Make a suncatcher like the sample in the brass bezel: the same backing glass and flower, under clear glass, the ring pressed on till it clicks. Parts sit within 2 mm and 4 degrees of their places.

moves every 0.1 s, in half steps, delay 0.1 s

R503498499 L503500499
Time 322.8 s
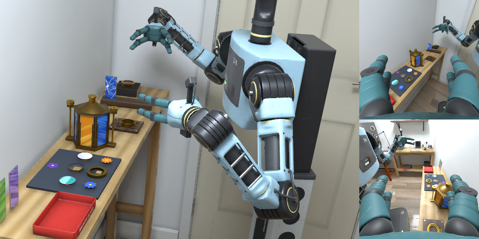C523 R487615687493521402400501507112t519434631i519566631m481566631r481434631e554646732 L505614543455511589589503545112t519566631i519434631m481434631r481566631e577662519

B502504500
B506513500
B512527500
R499498489 L499502489 B518539500
B523549500
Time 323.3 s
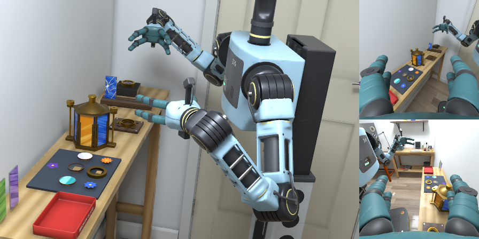C523 R485615681493520402400501507112t519434631i519566631m481566631r481434631e552645726 L503614537455511589589503545112t519566631i519434631m481434631r481566631e575662514

B526555500
B527557499
B525554499
B522548500
B518539500
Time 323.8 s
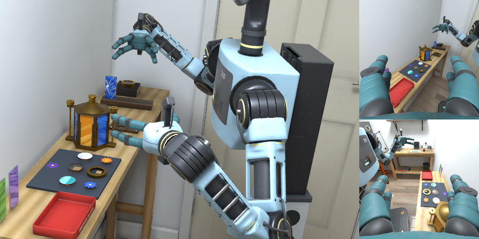C523 R475615649493521402400502507112t519434631i519566631m481566631r481434631e543645697 L492614505456511589590503544112t519566631i519434631m481434631r481566631e566662485

B513527500
B507514500
hold
hold
hold
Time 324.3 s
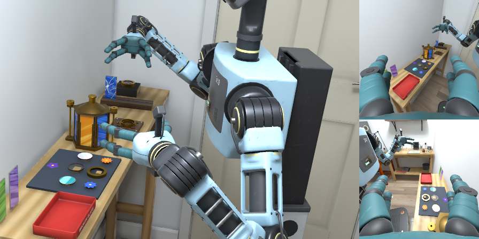C523 R472615640493520402400501507112t519434631i519566631m481566631r481434631e539646684 L490614496455511589590503544112t519566631i519434631m481434631r481566631e562662472

hold
hold
hold
hold
hold
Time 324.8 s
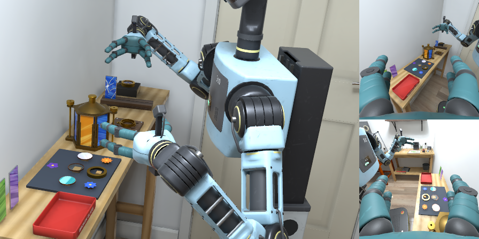C523 R472615639493521402400502507112t519434631i519566631m481566631r481434631e539645684 L489614495455511589589503545112t519566631i519434631m481434631r481566631e562662472

hold
hold
hold
hold
hold
hold
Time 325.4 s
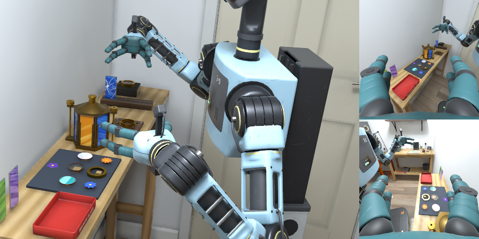C523 R472615640493521402400502507112t519434631i519566631m481566631r481434631e539645684 L489614495455511589589503545112t519566631i519434631m481434631r481566631e562662472

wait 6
R502504492504504489500t500508500i500492500m500492500r500508500
R502508482506508473500t500512500i500488500m500488500r500512500
R498516466512518449500t500511500i500489500m500489500r500511500
R497522455514526429500t500511499i500490499m500490499r500510499
R494528444517536413500t500511499i500489499m500489499r500511499
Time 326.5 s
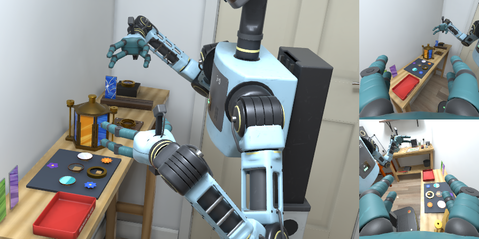C523 R471617636492526404403519514092t519446631i519555632m481555632r481445632e540644685 L489614496455511589589503545112t519566631i519434631m481434631r481566631e562662472

R493534435518544401500t500511494i500489497m500489497r500511497e516446530
R488536429519552397500t500514486i500488489m500488489r500512489e508434534
R487538427519556397500t500516483i500483483m500483483r500517483e496426534
R483538428516562400500t500513486i500485484m500485484r500515484e482422530
R480540429516568402500t500505494i500489488m500489488r500511488
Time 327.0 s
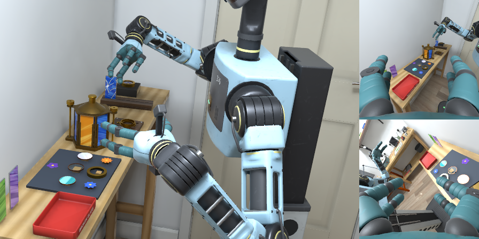C523 R468626621486549414455574549045t519470614i519532617m481532617r481468617e541629693 L489614495455511589589503545112t519566631i519434631m481434631r481566631e562662472

R476544430515574406500t500503497i500496495m500496495r500504495
R473546433513578410500t500500499i500500499m500500499r500500499
R468552435512582414500t500506497i500493497m500493497r500507497
R465556439512586416500t500501499i500499498m500499498r500501498
R461562444512590422500t500505497i500492496m500492496r500508496
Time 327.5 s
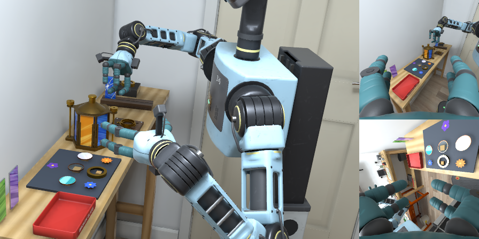C523 R462635609482566427531574560034t519475610i519525611m481525611r481475611e533614696 L489614495455511589589503545112t519566631i519434631m481434631r481566631e562662472

R459566451511594426500t500498500i500502500m500502500r500498500
R457572462509598432500t500498501e409402457
R455576469508602435500e407410444
R454580479508604440500e409420434
R455582488507606444500e411426422
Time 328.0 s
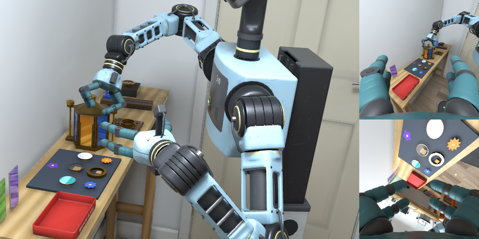C523 R452652600478583449594532512036t519474611i519526611m481526611r481474611e510588687 L489614495455511589589503545112t519566631i519434631m481434631r481566631e562662472

R456586499507608452500e418444420
R460586508507606458500
R463588518506600466500
R467586525505592472500
R473578527504572480500
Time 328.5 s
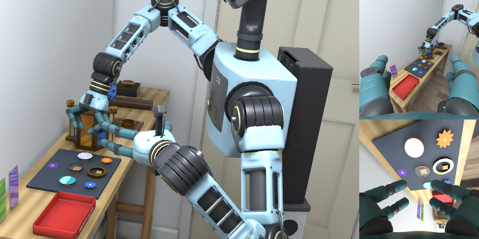C523 R443671602476592471583504444036t519474611i519526611m481526611r481474611e495580671 L489614495455511589589503545112t519566631i519434631m481434631r481566631e562662472

R480566525502552486500
R487548521502530494500
R493532515
R499518510500506500500
hold
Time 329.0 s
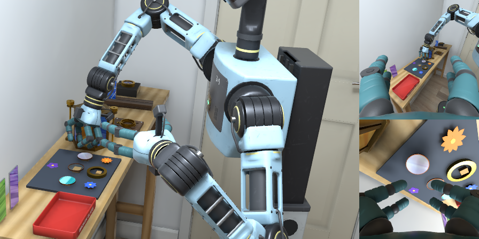C523 R440681606475594477567500426036t519474611i519526611m481526611r481474611e490581666 L489614495455511589589503545112t519566631i519434631m481434631r481566631e562662472

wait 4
R502498501
hold
hold
R503510503
R503522503
R503536503
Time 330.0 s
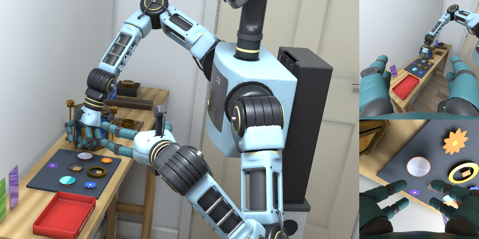C523 R440683606475594478567500426036t519474611i519526611m481526611r481474611e489582666 L489614495455511589589503545112t519566631i519434631m481434631r481566631e562662472

R503542503
R504538501
R502526501
R502514501
hold
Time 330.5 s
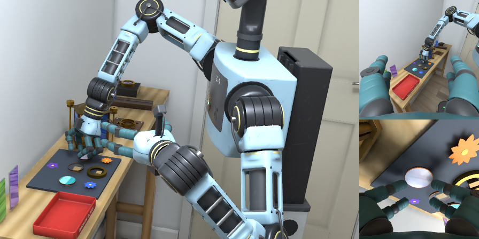C523 R440690606475594478567500426036t519474611i519526611m481526611r481474611e487585664 L489614495455511589589503545112t519566631i519434631m481434631r481566631e562662472

hold
hold
R502500501
R502502501
hold
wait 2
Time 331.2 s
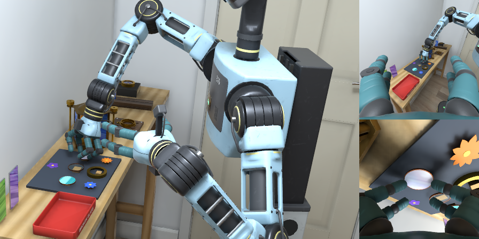C523 R440691606475594478567500426036t519474611i519526611m481526611r481474611e486585664 L489614495455511589589503545112t519566631i519434631m481434631r481566631e562662472

Rt500503498i500497498m500497498r500503498
hold
Rt500503499i500497499m500497499r500503499
Rt500499500i500501500m500495500r500505500
Rt500501499i500499499m500499499r500501499
Rt500502498i500496498m500497498r500503498
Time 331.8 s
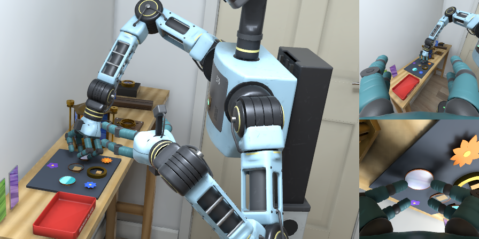C523 R440691606475594478567500426034t519475610i519526610m481522609r481478609e486585664 L489614495455511589589503545112t519566631i519434631m481434631r481566631e562662472

Rt500505498i500493497m500495497r500505497
Rt500505497i500492496m500494497r500506497
R502492501i500491496
R503482497500502500500t500506498
R505462491500506500500
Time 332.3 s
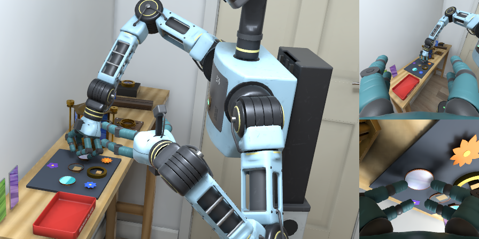C523 R440690606475594478567500426034t519475609i519525610m481516606r481484606e486585664 L489614495455511589589503545112t519566631i519434631m481434631r481566631e562662472

R509440484500512500500
R514414481500518500500
R520394483500524500500
R525384495500526500500e549450526
R529380513500528500500e561456540
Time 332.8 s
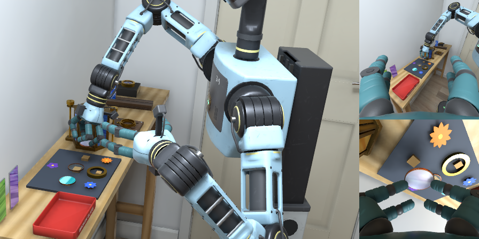C523 R443675603473594480558500419034t519476609i519526610m481516606r481484606e490578665 L489614495455511589590503544112t519566631i519434631m481434631r481566631e562662472

R535386536500528500500
R536392559500530500500
R540408581501532498500
R540426600501534498500
R540446613501536498500
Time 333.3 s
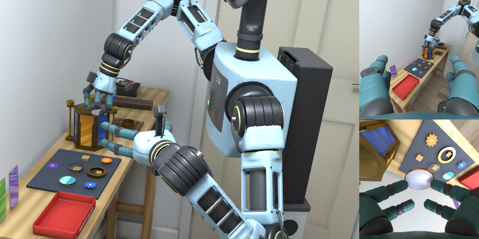C523 R449652613469594487539500408034t519476609i519526610m481516606r481484606e507572677 L489614495456511589590503544112t519566631i519434631m481434631r481566631e562662472

R539466625501536498500
R535482618501534498500e587634577
R527498594503528499500e563622553
R522506570503522499500e551554524
R519510560503518499500
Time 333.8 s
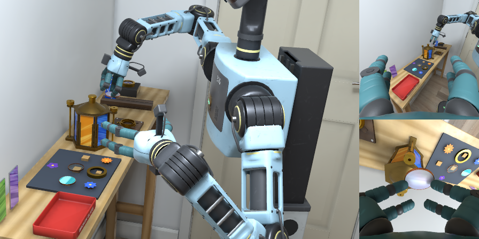C523 R456646637466594493517499401034t519476610i519526610m481516606r481484606e527592694 L490614496456511589590503544112t519566631i519434631m481434631r481566631e562662472

R520512569503522499500
R524520591503530499500
R526532611502536501500
R527546622500542500500
R526558619500544500500
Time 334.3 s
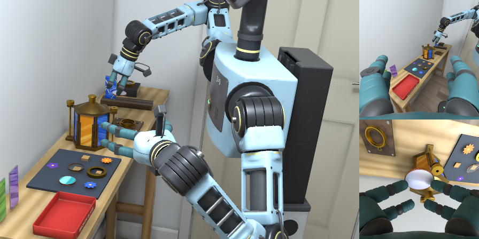C523 R460652657466594501495499400034t519476610i519526610m481516606r481484606e543579691 L490614495455511589590503544112t519566631i519434631m481434631r481566631e562662472

R523568614501544498500
R521578607503546499500
R520588598503546499500
R518594585502546501500
R516594570502544501500
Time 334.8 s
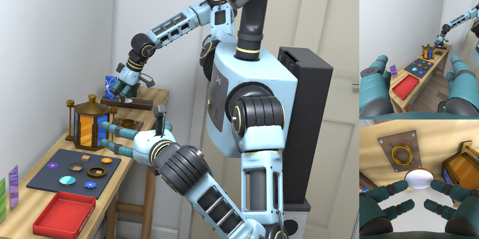C523 R464667677469594511466499406034t519476610i519526610m481516606r481484606e545576690 L489614495455511589589503545112t519566631i519434631m481434631r481566631e562662472

R513586552502540501500
R509570532502532501500
R505550516502522501500
R502526507
hold
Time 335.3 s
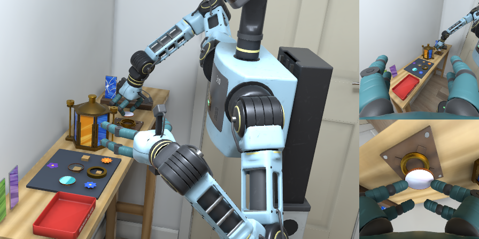C523 R466682687472594519444500417034t519476610i519526610m481516606r481484606e540583693 L489614496455511589589503545112t519566631i519434631m481434631r481566631e562662472

hold
hold
R505506504
R506514508
R507526511
R506532508
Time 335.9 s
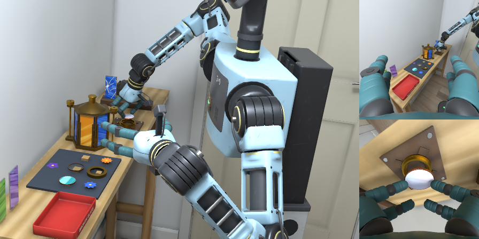C523 R466685688472594519443500418034t519476610i519526610m481516606r481484606e539585694 L489614495455511589589503545112t519566631i519434631m481434631r481566631e562662472

R505530504
R504520501
R502508501500500500500
hold
hold
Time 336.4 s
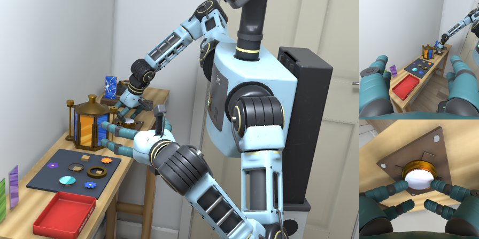C523 R467689689472594519444500417034t519476610i519526610m481516606r481484606e537587694 L489614496455511589589503545112t519566631i519434631m481434631r481566631e562662472

hold
Rt500503499i500495498
Rt500499500i500499500
Rt500499501i500501501m500502500r500498500
Rt500498501i500502502m500503500r500497500
Ri500501501m500506501r500494501
Rt500499500i500500499m500506502r500494502
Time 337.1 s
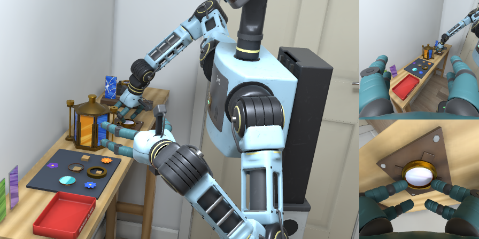C523 R467689689472594519444500417036t519474610i519526611m481518606r481481606e537587694 L489614495455511589589503545112t519566631i519434631m481434631r481566631e562662472

hold
Rt500501500
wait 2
R501488496t500503499i500496500m500499502r500501502
R500472492t500503499
R500444481500498500500i500497499m500499501r500501501
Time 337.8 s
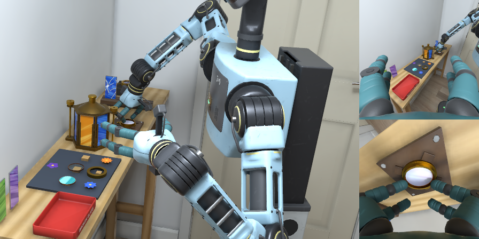C523 R467689688472594519444500417033t519475610i519525610m481523608r481477608e537587694 L489614496455511589589503545112t519566631i519434631m481434631r481566631e562662472

R497420468500496500500t500501499i500497498m500497499r500503499
R495400450500494500500t500501500i500499500m500499500r500501500
R493390435500494500500
R488388423500494500500
R482390415500494500500m500501500r500499500
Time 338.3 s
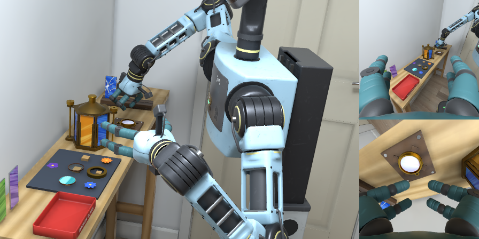C523 R465671679471594519446500416027t519478609i519521609m481521609r481479609e543579691 L489614495455511589589503545112t519566631i519434631m481434631r481566631e562662472

R477398407500492500500
R470406401500492500500
R466420395500492500500
R461434391500492500500
R461454408497496501500e386708515
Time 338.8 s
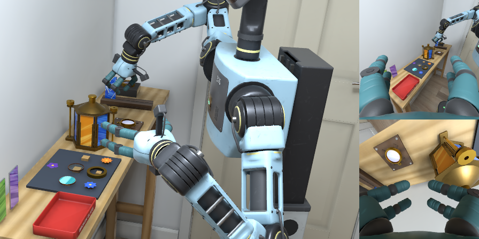C523 R459651659471594518451501413027t519478609i519521609m481522609r481478609e534588694 L490614495455511589589503545112t519566631i519434631m481434631r481566631e562662472

R467472425e383726485
R470482436497500501500e393682460
R470488434499498502500
R462494419502496501500
R449506400502494501500e392558422
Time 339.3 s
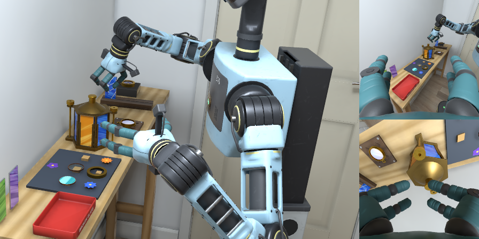C523 R453645645470594516452500412027t519478609i519521609m481522609r481478609e516620691 L489614496455511589589503545112t519566631i519434631m481434631r481566631e562662472

R438522389502492501500e393542412
R433538387501492503500
R431556393499492502500
R433568399499492504500
R434580408499492504500
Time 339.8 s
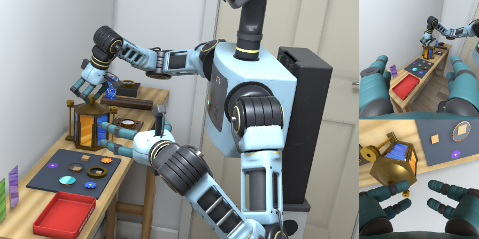C523 R440650624470594516456501410027t519478609i519521609m481522609r481478609e495630673 L489614495455511589589503545112t519566631i519434631m481434631r481566631e562662472

R434588415499492504500
R436596422497492501500
R438604428497492501500
R446604439497492501500
R453600450
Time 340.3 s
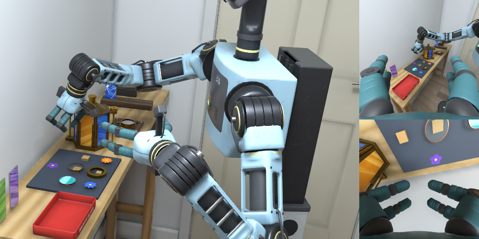C523 R426669605469594514461501408027t519478609i519521609m481522609r481478609e487637657 L489614495455511589589503545112t519566631i519434631m481434631r481566631e562662472

R465584464499494504500
R476568476
R488544490
R495524496
hold
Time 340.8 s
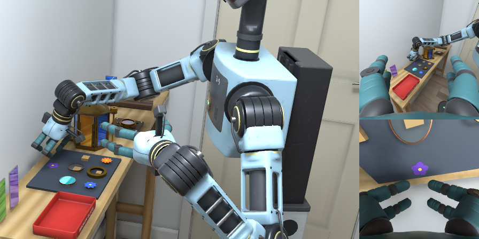C523 R418685597468594513464501407027t519478609i519521609m481522609r481478609e486641648 L489614495455511589589503545112t519566631i519434631m481434631r481566631e562662472

R501502503
hold
hold
hold
R501518503
R499536504
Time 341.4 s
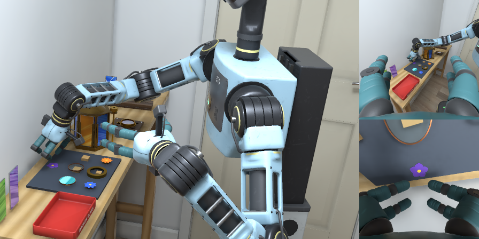C523 R418686597467594512465500407027t519478609i519521609m481522609r481478609e486641648 L489614495455511589589503545112t519566631i519434631m481434631r481566631e562662472

R499544502
R499536502
hold
hold
hold
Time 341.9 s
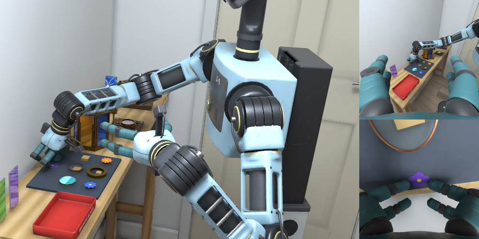C523 R417693597467594513464500407026t519478609i519521609m481522609r481478609e487643647 L489614495455511589589503545112t519566631i519434631m481434631r481566631e562662472

hold
Rt500505500i500495500m500495500r500505500
hold
Rt500505500i500495500r500505500
Rt500501499i500498499m500500499r500500499
Rr500499499
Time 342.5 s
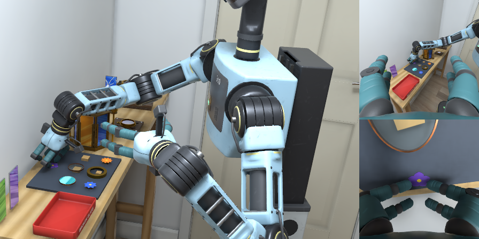C523 R418693597467594512464500407022t519481610i519519610m481517609r481483609e487643647 L490614495455511589589503545112t519566631i519434631m481434631r481566631e562662472

R501494503
R503480503500498500500
R511458505500496500500
R520436510500492500500
R535412521500490500500
R549394532500486500500
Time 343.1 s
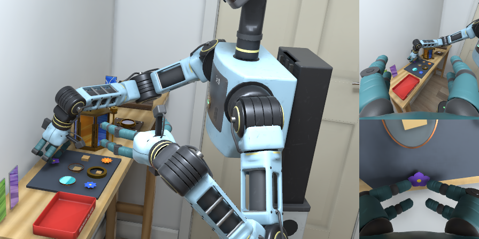C523 R419686598467594511467500406022t519481609i519519609m481519608r481482608e487641651 L489614495455511589589503545112t519566631i519434631m481434631r481566631e562662472

R562384544500486500500
R569384555501484498500
R573392567501484498500
R575400576501484498500
R578412587501484498500
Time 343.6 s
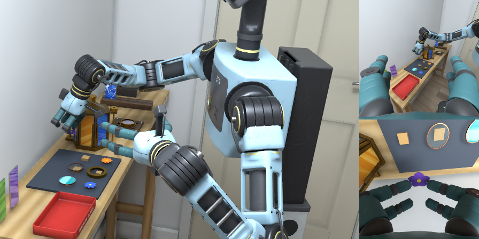C523 R430665606465594508477499403022t519481609i519519609m481519608r481482608e490636663 L489614495455511589590503544112t519566631i519434631m481434631r481566631e562662472

R578422593501484498500
R579436604501484498500
R578450612501484498500
R576468620501484498500
R573484623503484499500
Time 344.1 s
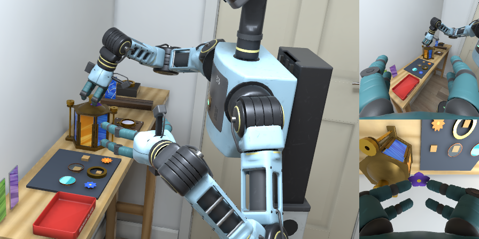C523 R446650626464593503488499401022t519481609i519519609m481519608r481482608e505626683 L489614495456511589590503544112t519566631i519434631m481434631r481566631e562662472

R566504623503484497500e680282560
R560518623503484497500e673284516
R553534625501486498500
R545548625498488499500
R538566621498488499500
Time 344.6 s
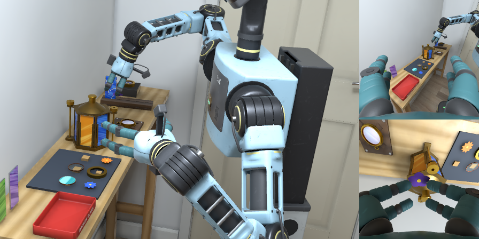C523 R459651651465594500500500400022t519481609i519519609m481519608r481482608e540588695 L490614495455511589590503544112t519566631i519434631m481434631r481566631e562662472

R531580616500486500500
R523592608502486501500
R518600598502486501500
R512602583502488501500
R506598567503488499500
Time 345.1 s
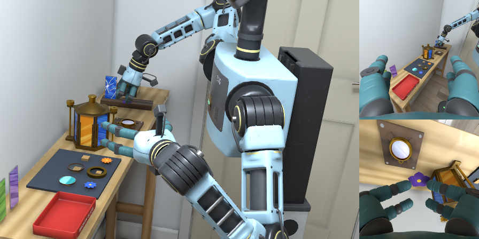C523 R465668675465594496510499401022t519481609i519519609m481519608r481482608e550580692 L489614495455511589590503545112t519566631i519434631m481434631r481566631e562662472

R503580545503490499500
R500560527
R500534513
hold
R503504499
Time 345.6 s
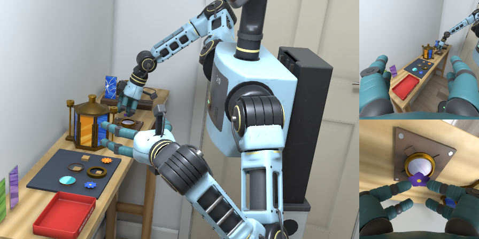C523 R465684685466594494516500401022t519481609i519519609m481519608r481482608e545586694 L489614496455511589589503545112t519566631i519434631m481434631r481566631e562662472

hold
hold
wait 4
R501498498
hold
hold
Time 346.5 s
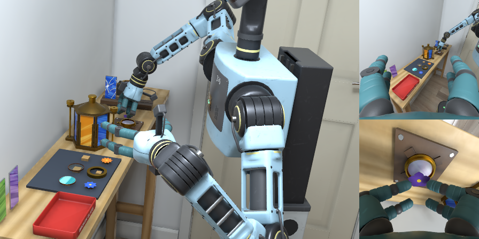C523 R465684685466594494516500401022t519481609i519519609m481519608r481482608e544586694 L489614496455511589589503545112t519566631i519434631m481434631r481566631e562662472

hold
R503516499
R503530497
R503534497
R503528497
hold
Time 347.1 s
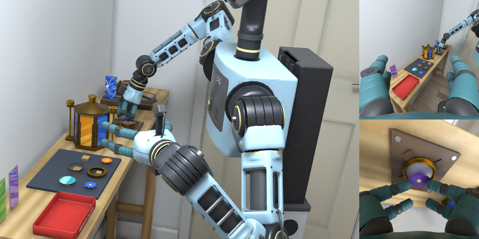C523 R465688684466594494516500401022t519481609i519519609m481519608r481482608e543588695 L489614495455511589589503545112t519566631i519434631m481434631r481566631e562662472

hold
hold
hold
Rt500501500i500499499
Rt500499500i500499500
Ri500501500m500501500r500499500
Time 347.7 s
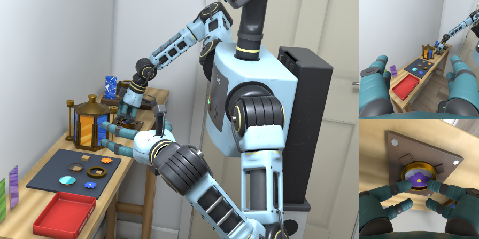C523 R465690684466594494516500401022t519481609i519519609m481519608r481482608e542589695 L489614495455511589589503545112t519566631i519434631m481434631r481566631e562662472

hold
hold
Ri500501500m500501501r500499501
Rr500499501
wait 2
R503486499500498500500t500496500i500504500m500504500r500495500
R502470492
